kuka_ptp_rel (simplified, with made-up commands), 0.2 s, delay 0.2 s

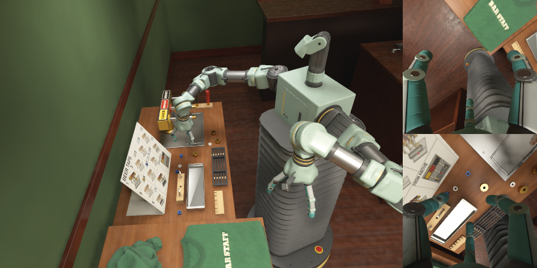R joints 75 53 -80 97 -142 113 17, 507 -346 187, 2 -11 -99, -98 17 -4, 76, tips 0 -52 147, 37 21 147, -37 21 147. L joints 130 71 -97 121 -116 140 -33, 334 358 450, 0 0 -100, 84 -54 0, 142, tips 0 82 147, 71 -41 147, -71 -41 147. Torso joints 428. Base. Camera 758 808 1204, -22 -73 -65, -93 35 -8

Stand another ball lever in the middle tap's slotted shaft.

R: PTP_REL {A1 -1.01, A2 -6.08, A3 0.41, A4 -7.55, A5 0.62, A6 -2.36, A7 -0.69}
R: GRIP(41.3)
R: SET_thumb({thumb_x 0.0, thumb_y 7.9, thumb_z 0.0})
R: SET_index({index_x -6.3, index_y -3.4, index_z 0.1})
R: SET_middle({middle_x 6.3, middle_y -3.4, middle_z 0.1})
